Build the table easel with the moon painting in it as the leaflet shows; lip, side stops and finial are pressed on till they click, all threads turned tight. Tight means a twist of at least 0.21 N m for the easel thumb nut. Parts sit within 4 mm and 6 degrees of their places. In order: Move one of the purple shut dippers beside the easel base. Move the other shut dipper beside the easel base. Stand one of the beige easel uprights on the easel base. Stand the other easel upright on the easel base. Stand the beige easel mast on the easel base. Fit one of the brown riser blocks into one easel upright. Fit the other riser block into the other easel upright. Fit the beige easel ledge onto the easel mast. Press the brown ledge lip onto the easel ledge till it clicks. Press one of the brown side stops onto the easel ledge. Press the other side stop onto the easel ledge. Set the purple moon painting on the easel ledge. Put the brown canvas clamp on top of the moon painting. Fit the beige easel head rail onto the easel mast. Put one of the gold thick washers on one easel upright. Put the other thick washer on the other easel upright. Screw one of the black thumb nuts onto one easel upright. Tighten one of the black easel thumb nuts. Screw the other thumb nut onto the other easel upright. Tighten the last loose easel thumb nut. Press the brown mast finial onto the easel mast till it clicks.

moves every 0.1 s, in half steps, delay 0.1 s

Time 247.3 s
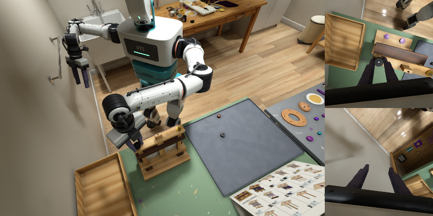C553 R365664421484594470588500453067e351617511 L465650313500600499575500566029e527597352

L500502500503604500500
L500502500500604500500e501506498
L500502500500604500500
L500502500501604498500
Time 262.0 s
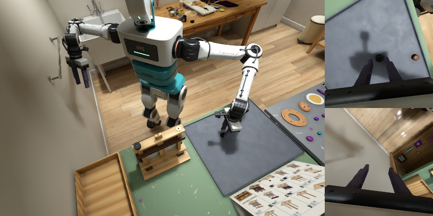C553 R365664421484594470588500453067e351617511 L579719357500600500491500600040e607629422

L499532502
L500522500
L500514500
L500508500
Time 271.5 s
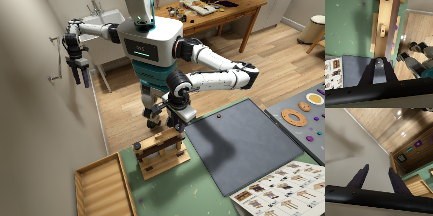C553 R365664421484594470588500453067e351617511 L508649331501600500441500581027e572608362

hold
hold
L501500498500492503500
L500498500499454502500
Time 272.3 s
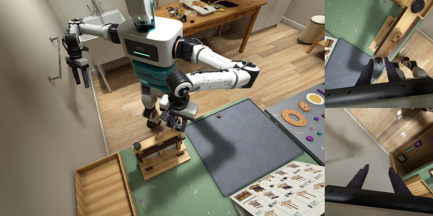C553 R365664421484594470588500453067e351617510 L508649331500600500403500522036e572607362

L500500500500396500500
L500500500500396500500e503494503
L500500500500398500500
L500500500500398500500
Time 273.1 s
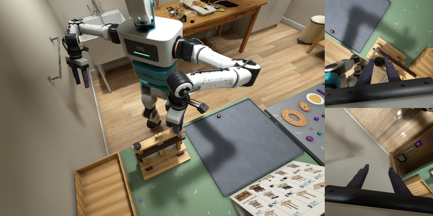C553 R365664421484594470588500453067e351617510 L508649331499600500479500402036e573605363

L500500500501398498500
L500500500501398498500e499488502
L500500500500396500500
L500500500500396500500
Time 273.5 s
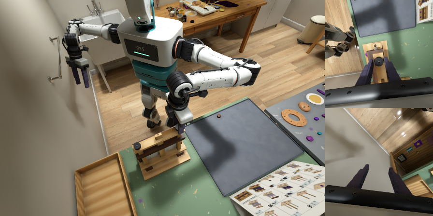C553 R365664421484594470588500453067e351617510 L508649331500600500555500417036e573604363

L500500500500396500500
L500500500500396500500
L500500500500398500500e500490503
L500500500500398500500
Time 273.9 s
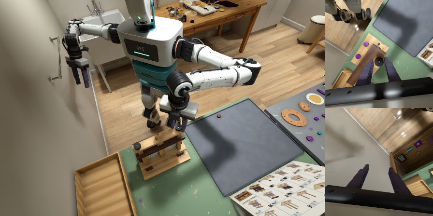C553 R365664421484594470588500453067e351617510 L508649331500600500596500471036e573604363

L500500500500396500500
L500502500502396501500
L500500500502396501500
L500500500500396500500e500492503
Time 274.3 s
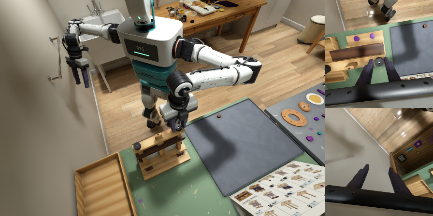C553 R365664421484594470588500453067e351617511 L508649331499600500582500557036e573603364

L500500500500398500500
L500498500500398500500
L500500500500402500500
L500500500500428500500
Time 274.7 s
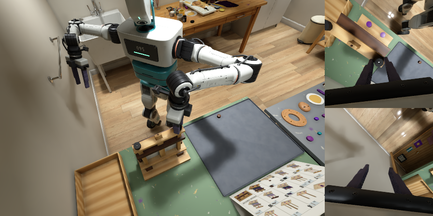C553 R365664421484594470588500453067e351617510 L508649331500600500520500598036e573602364

L500500500500460500500
L500500500500484500500e500490503
L500500500500496500500
hold
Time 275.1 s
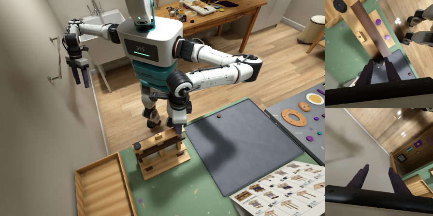C553 R365664421484594470588500453067e351617510 L508649331500600500501500600036e573600365

L500500500500500500485
hold
hold
hold
hold
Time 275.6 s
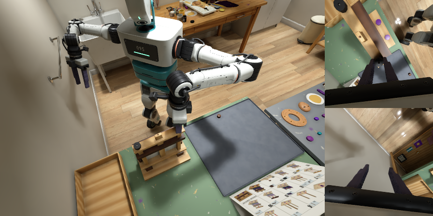C553 R365664421484594470588500453067e351617510 L508649331500600500501500600029e573600365

hold
L500500500500544500491
L500500500500590500500
L500500500500604500500
L500500500500604500500
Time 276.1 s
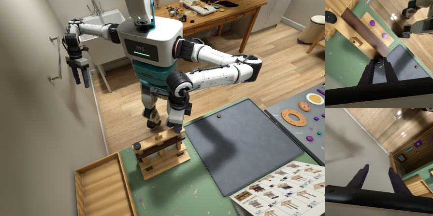C553 R365664421484594470588500453067e351617511 L508649331500600500543500590028e573602364

L500500500500604500500e500500500
L500500500500604500500
L500500500500604500500
L500500500500604500500
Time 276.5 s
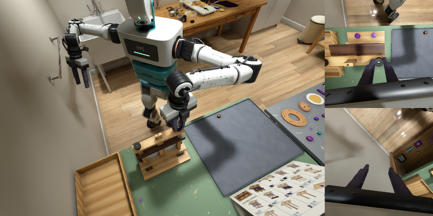C553 R365664421484594470588500453067e351617510 L508649331500600500591500542028e573602364

L500502500500604500500
L500502500500604500500e500500500
L498502499500604500500
L498502499500604500500
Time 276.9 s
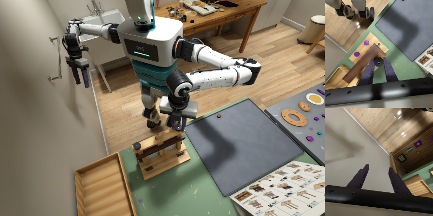C553 R365664421484594470588500453067e351617510 L508649331500600500589500455028e573603363

L498502499500604500500
L500502500500604503500e502500501
L499502502500604503500
L499502502500604500500
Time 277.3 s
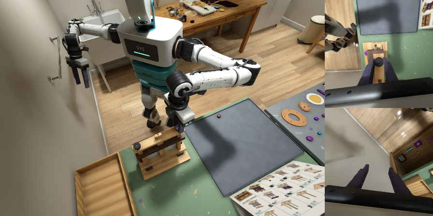C553 R365664421484594470588500453067e351617510 L508649331500600500531500405028e573604363

L498502499500604500500
L498502499502604501500
L500502500500604500500e500500500
L500502500500606500500
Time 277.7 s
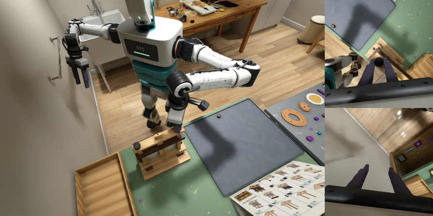C553 R365664421484594470588500453067e351617511 L508649331500600500453500412028e572605363

L500502500500606500500
L500502500500604500500
L500502500500604500500
L500502500502604501500e502500501
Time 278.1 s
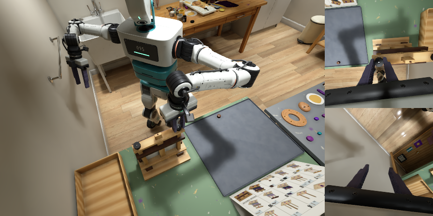C553 R365664421484594470588500453067e351617511 L508649331500600500404500472028e572607362

L500502500502604501500
L500502500499604502500
L500502500499604502500
L500502500502598501500
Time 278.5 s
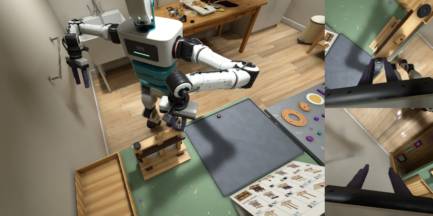C553 R365664421484594470588500453067e351617510 L508649331500600500413500549028e572607362

L500502500502568501500e502498501
L500502500500534500510
L500502500500512500508
hold
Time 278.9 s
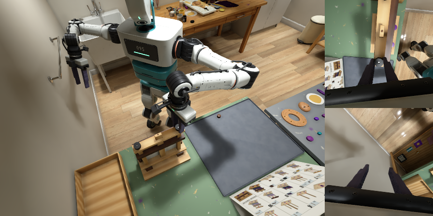C553 R365664421484594470588500453067e351617510 L508649331500600500442500581028e572607362

L500502500502500501500
hold
hold
L500498500500492500500
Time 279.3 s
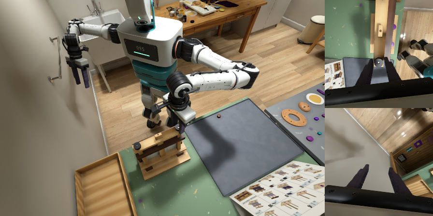C553 R365664421484594470588500453067e351617510 L508650331500600501442499582036e572607362

L500498500500456500500
L500500500500416500500
L500500500500400500500
L500500500498398499500e505494504
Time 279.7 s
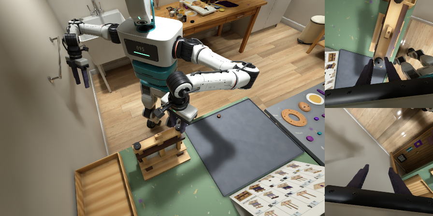C553 R365664421484594470588500453067e351617511 L508649331500600501413499550036e572607362

L500500500498396499500
L500500500500396500500
L500500500502396501500
L500500500500396500500e500490503
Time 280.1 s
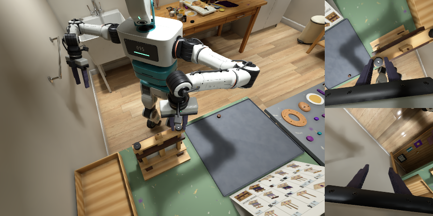C553 R365664421484594470588500453067e351617511 L508649331500600500404500474036e572607362

L500500500500396500500
L500500500500398500500
L500500500501398498500
L500500500501396498500
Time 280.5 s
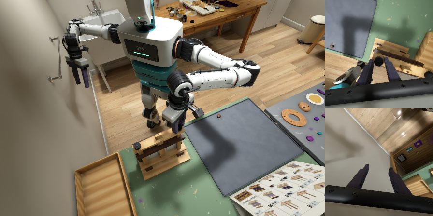C553 R365664421484594470588500453067e351617510 L508649331500600500443500418036e573605363

L500500500500396500500e503494503
L500500500500396500500
L500500500500396500500
L500502500500398500500
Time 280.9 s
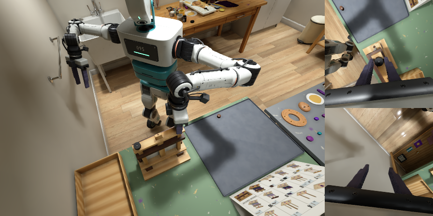C553 R365664421484594470588500453067e351617511 L508649331500600500528500404036e572605363

L500500500500398500500e500490503
L500500500500396500500
L500498500500396500500
L500500500500396500500
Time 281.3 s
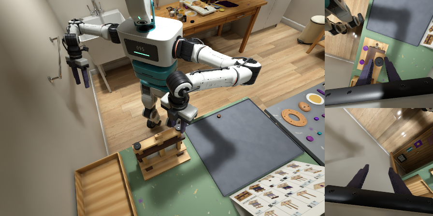C553 R365664421484594470588500453067e351617511 L508649331500600500583500444036e573603363

L500500500500396500500
L500500500500398500500e500490503
L500500500502398501500
L500500500502396501500
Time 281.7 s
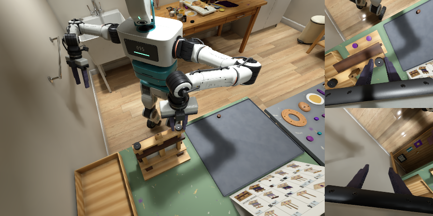C553 R365664421484594470588500453067e351617511 L508649331500600500598500520036e573603364

L500500500500396500500
L500500500500396500500
L500500500500396500500e502492504
L500500500500402500500
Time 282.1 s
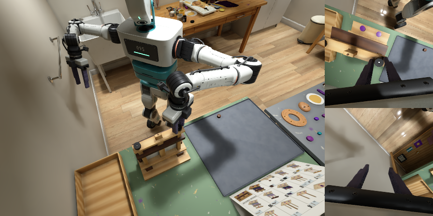C553 R365664421484594470588500453067e351617511 L508649331500600500546500589036e573602364

L500500500500430500500
L500500500500462500500
L500500500500484500500
hold
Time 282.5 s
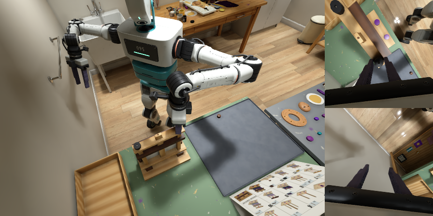C553 R365664421484594470588500453067e351617510 L508649331500600500502500600036e573601364

L500500500500500500500
L500500500500500500485
hold
hold
hold
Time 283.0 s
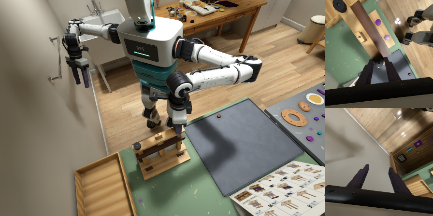C553 R365664421484594470588500453067e351617510 L508649331500600500501500600029e573601364

hold
hold
hold
L500500500500500500490
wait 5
L500500500500544500500
L500500500500588500500
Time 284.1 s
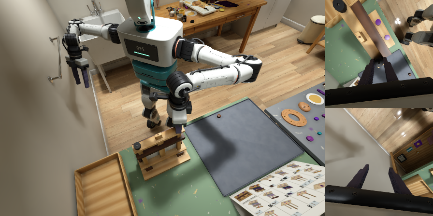C553 R365664421484594470588500453067e351617510 L508649331500600500506500600029e573601364

L500500500500602500500e500500500
L500500500500604500500
L500500500500604500500
L500500500499604502500
